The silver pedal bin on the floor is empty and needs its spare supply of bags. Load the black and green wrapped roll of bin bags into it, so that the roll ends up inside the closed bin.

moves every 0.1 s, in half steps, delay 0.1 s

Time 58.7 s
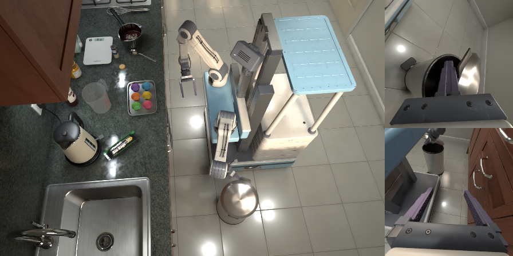C563 R496907517515557419402501482080e495798564 L585950375571563469535430438000e533844364

L421412420493498507500
L414424416492496509500
L411434411492496509500
L410450402492496509500
L410462396493496507500
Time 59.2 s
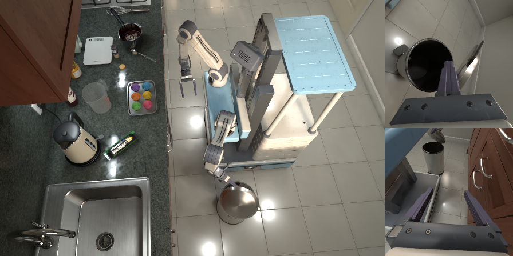C563 R496907517515557419402501482080e495798564 L569932357568565467541429443000e524816377

L411480392495494506500
L415492390495494506500
L427500398496494504500
L439498412496496504500
L439484449498500509500
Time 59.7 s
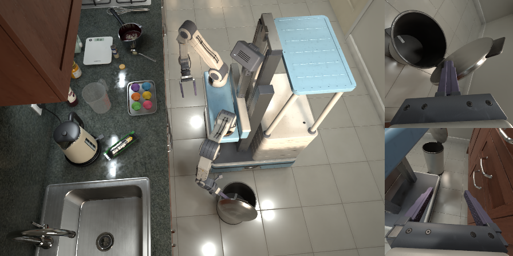C563 R496907517515557419402501482080e495798564 L553929337567567467546428447000e520817378

L433466486498506514500
L423452517497512519500
L421448535496516520500
L430454537496514520500
L444464533497510516500
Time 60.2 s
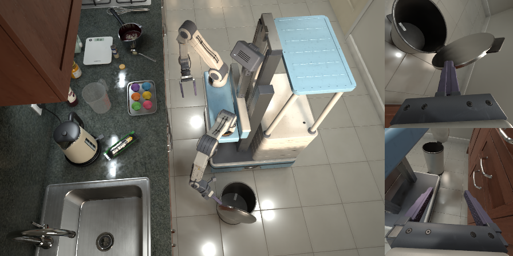C563 R496907517515557419402501482080e495798564 L539922336558572462550432446000e517808387

L465476522499506510500
hold
hold
hold
hold
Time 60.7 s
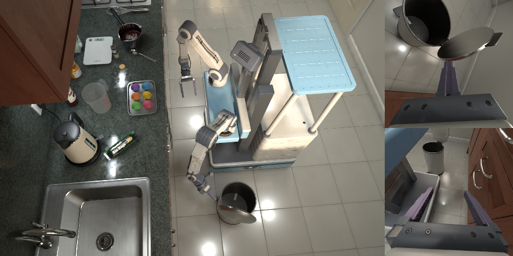C563 R496907517515557419402501482080e495798564 L533918339552575460552434445000e517804391

L492480506503506503500
L482456514506514502500
L469422523510526504500
L459396531514536505500
L453378536514542505500
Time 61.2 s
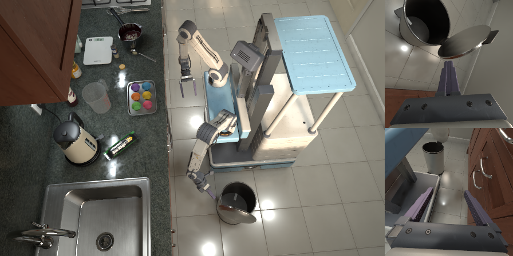C563 R496907517515557419402501482080e495798564 L531911341548577458548437439000e520795399

L450368539514546505500
L449366540510548504500
L447364541509548502500
L447366541507548501500
L446366540507548498520
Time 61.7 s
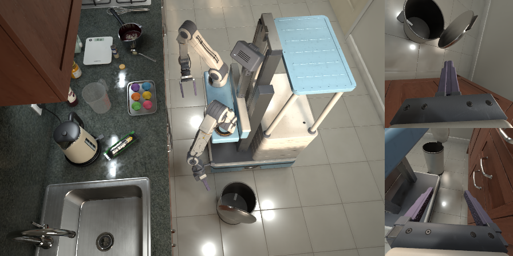C563 R496907517515557419402501482080e495798564 L522888348533581453530443423000e531782417

L446366540507550498500
L444366542505550497527
L443366543504550496500
L443366543502552494520
L440368543502552494500
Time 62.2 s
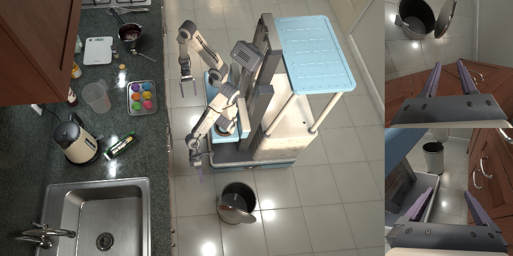C563 R496907517515557419402501482080e495798564 L510859357516583447500446416054e547775440

L437368544501554493519
L432370544499556492500
L429374544499560489500
L421380545498566485500
L411386544499572480500
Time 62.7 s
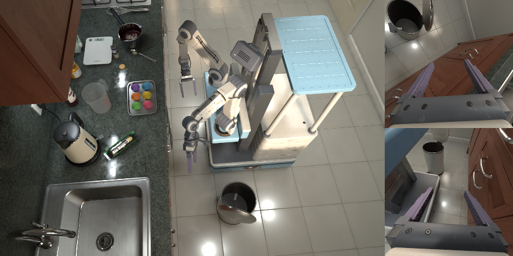C563 R496907517515557419402501482080e495798564 L497834365500583444466447422078e555775446

L398396546497580476500
L388406545495584472500
L380416546494590471500
L374424546492592469500
L368430546490594469500
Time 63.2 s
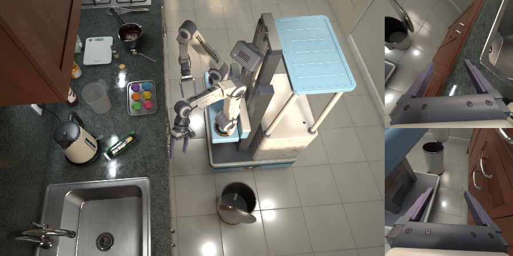C563 R496907517515557419402501482080e495798564 L479816373486583446427454450078e551775444

L365436547487594470500
L363442547484592473500
L361444545480592474500
L360446547479592476500
L360448547476594479500
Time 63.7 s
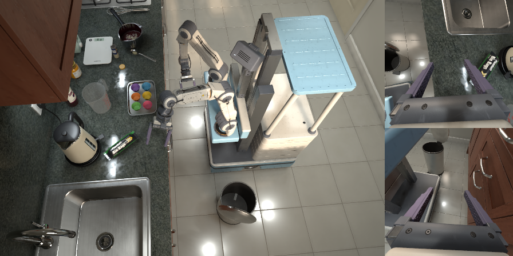C563 R496907517515557419402501482080e495798564 L450802383469583453405472514078e531778436

L365452547475590480500
L371454543474588485500
L386480535476576484500
L403514529483564483500
L430552516493542478500
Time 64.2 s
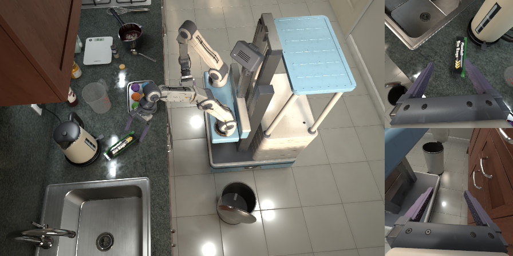C563 R496907517515557419402501482080e495798564 L427794391456581461424489564078e513785432

L455580503501524477500
L474586496507508477500
L488576492509502481500
L494554495506498487500
L498530496
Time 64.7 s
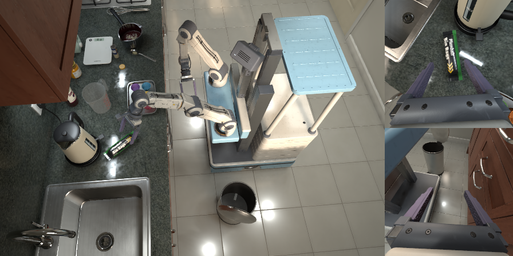C563 R496907517515557419402501482080e495798564 L417807392461587469436499577078e499795428

hold
hold
hold
L492502509500498500500
L485506516500496500500
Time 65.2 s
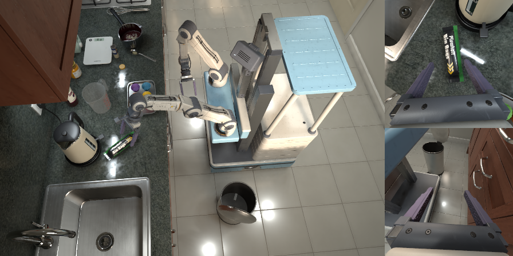C563 R496907517515557419402501482080e495798564 L417811392464588470436500576078e498796428

L480526517
L484546510
L489562501
L493568499
L496562496
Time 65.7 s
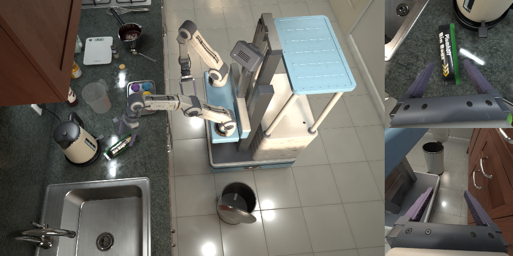C563 R496907517515557419402501482080e495798564 L414816394465588469434500575078e499794430

L497548497
L499530499
hold
L500506500
L500502500500500500460
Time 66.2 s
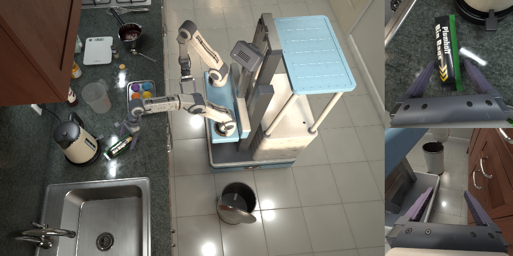C563 R496907517515557419402501482080e495798564 L414825393465588469434500575078e504791431

L500500500500500500460
L500500500500500500460
L500500500500500500460
L500500500500500500490
L500500500500500500490
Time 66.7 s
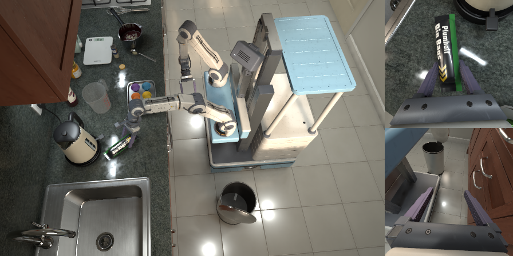C563 R496907517515557419402501482080e495798564 L414826393465588469434500575050e504791431

L500500500500500500490
hold
hold
hold
hold
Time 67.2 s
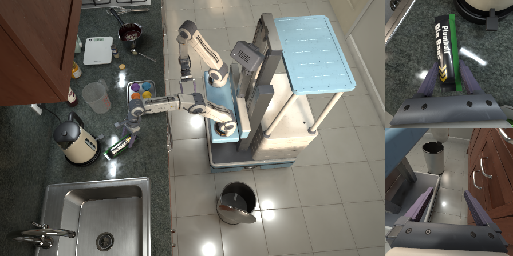C563 R496907517515557419402501482080e495798564 L414826393465588469434500575050e504791431

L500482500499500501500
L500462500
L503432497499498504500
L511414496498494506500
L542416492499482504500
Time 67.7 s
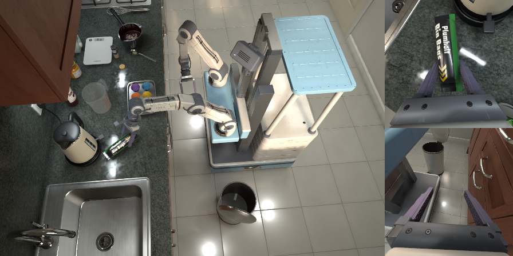C563 R496907517515557419402501482080e495798564 L414820393464588469434500575050e501793430

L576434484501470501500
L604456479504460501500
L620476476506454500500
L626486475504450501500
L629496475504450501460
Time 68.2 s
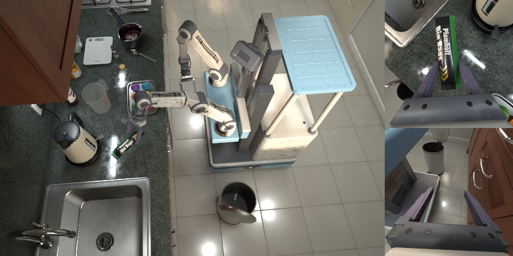C563 R496907517515557419402501482080e495798564 L427809390469588464421497561040e509787431

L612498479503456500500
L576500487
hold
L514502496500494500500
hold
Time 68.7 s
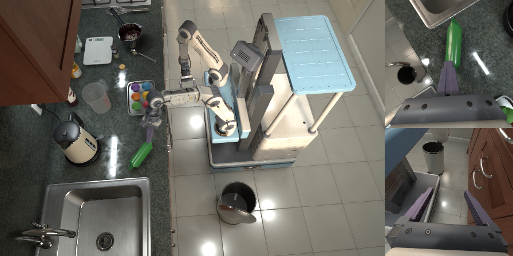C563 R496907517515557419402501482080e495798564 L446809387479589459408496539000e524780434

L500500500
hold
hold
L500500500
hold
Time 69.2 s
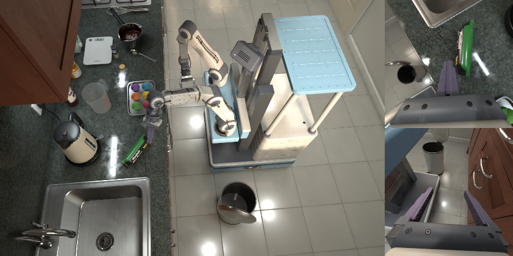C563 R496907517515557419402501482080e495798564 L446809387479588459408496539000e524780435

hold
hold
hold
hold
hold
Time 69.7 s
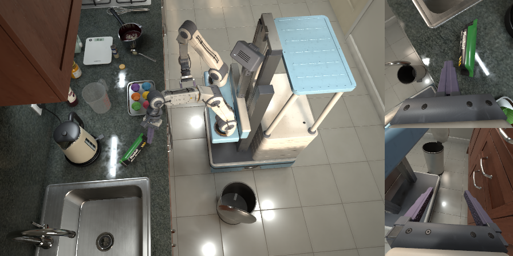C563 R496907517515557419402501482080e495798564 L446809387479589459408496539000e524780435

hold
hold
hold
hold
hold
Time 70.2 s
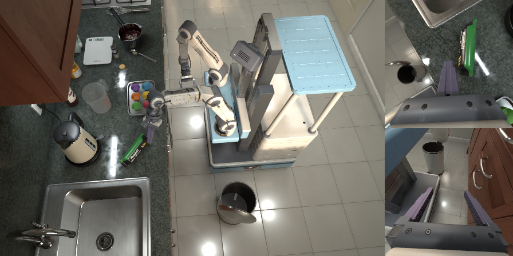C563 R496907517515557419402501482080e495798564 L446809387479589459408496539000e524780435

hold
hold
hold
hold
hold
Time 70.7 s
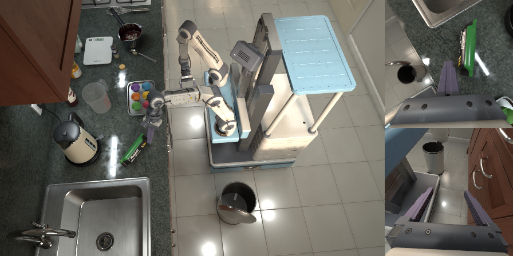C563 R496907517515557419402501482080e495798564 L446809387479588459408496539000e524780435

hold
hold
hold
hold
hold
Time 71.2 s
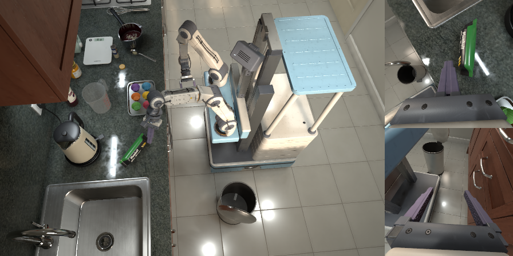C563 R496907517515557419402501482080e495798564 L446809387479588459408496539000e524780435

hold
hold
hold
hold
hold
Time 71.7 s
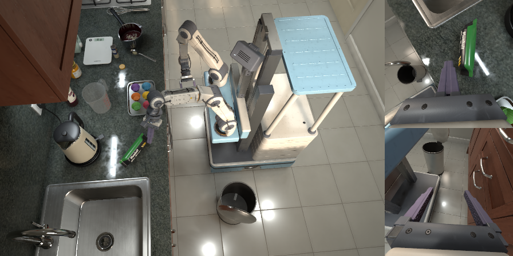C563 R496907517515557419402501482080e495798564 L446809387479589459408496539000e524780435

L469504505499510499540
L438508509497520497540
L410512514497530495540
L406512513497530495540
L430510510497524495537
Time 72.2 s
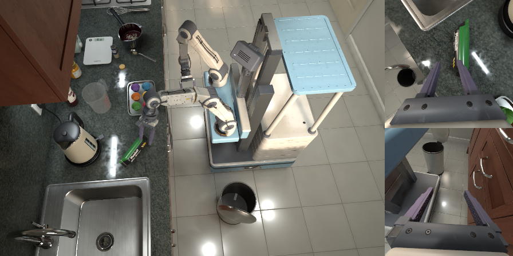C563 R496907517515557419402501482080e495798564 L439810388477588459411498546043e519782433

L459506507
hold
L494500500
hold
hold
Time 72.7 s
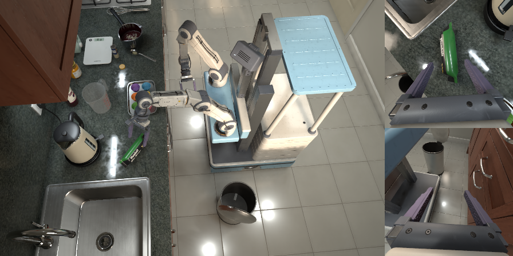C563 R496907517515557419402501482080e495798564 L431811389475588461416501555080e510787432

L499518499
L498538496500500503500
L497554495
L495558493
L497556495
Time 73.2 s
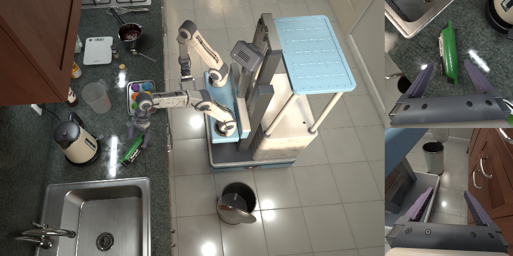C563 R496907517515557419402501482080e495798564 L430816388474588461416500555080e513785432

L497548495
L498538496
L498530496
hold
hold
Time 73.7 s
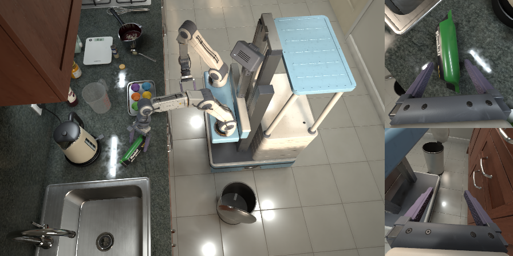C563 R496907517515557419402501482080e495798564 L429825387474588461416499555080e515784433

hold
L500500500500500500460
L500500500500500500460
L500500500500500500460
L500500500500500500490
